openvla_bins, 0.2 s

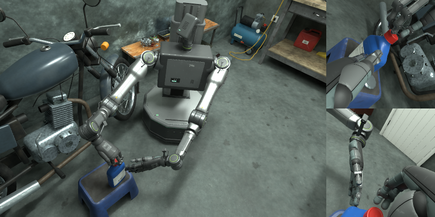R -273 285 1186, -5 66 75, 86 40 -30, 33, tips 18 30 148, 28 81 150, 8 81 149, -12 48 79, -26 47 71. L -148 279 1330, -60 -40 69, 74 -61 28, 35, tips 66 -124 88, 32 -171 115, 6 -182 122, -21 -172 116, -47 -147 101. Camera 1527, 9 -70 -70

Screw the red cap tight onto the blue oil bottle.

128 128 128 128 128 128 101 128 126 128 128 130 128 128 130 128 128 128 128 128 128 128 148 128 127 128 128 128 78 128 128 128 128 128 128 128 128 128 128 128 128 128 128 128
